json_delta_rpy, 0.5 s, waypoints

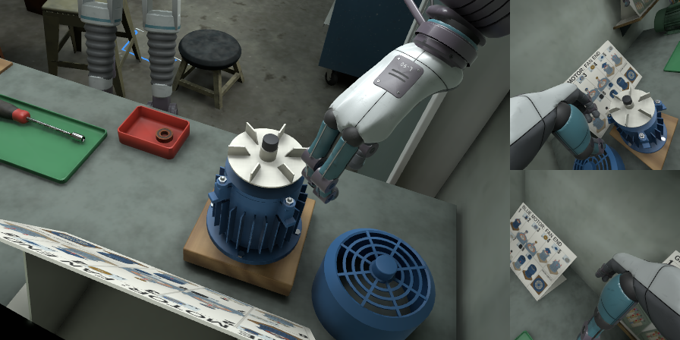R 683 -69 364, 0 0 -100, 100 0 0, 119, tips 21 -14 152, 30 130 154, 6 130 155. L 739 471 243, -1 -1 -100, -71 70 0, 46, tips 21 -25 153, 34 -92 154, 9 -91 154. Base. Camera 1102 328 621, -68 6 -73, -4 99 12

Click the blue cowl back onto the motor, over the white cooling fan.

{"right": {"position": {"x": -0.2, "y": -0.4, "z": 0.0}, "index": {"index_x": 0.0, "index_y": -0.1, "index_z": 0.0}, "middle": {"middle_x": 0.0, "middle_y": -0.1, "middle_z": 0.0}}, "left": {"position": {"x": 52.9, "y": 94.8, "z": -92.5}, "rotation": {"roll": 0.4, "pitch": -0.5, "yaw": 12.6}, "thumb": {"thumb_x": 0.1, "thumb_y": 0.3, "thumb_z": 0.0}, "index": {"index_x": 0.0, "index_y": -0.1, "index_z": 0.0}, "middle": {"middle_x": 0.0, "middle_y": -0.1, "middle_z": 0.0}}}
